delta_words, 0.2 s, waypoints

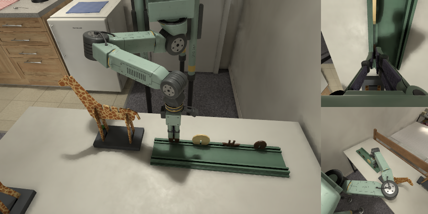R 25 630 505, 0 100 0, -12 0 -99, 5. Base. Camera 704, -3 69 72, 100 5 0

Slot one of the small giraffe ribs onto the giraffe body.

R up 20 close 5 B500500500
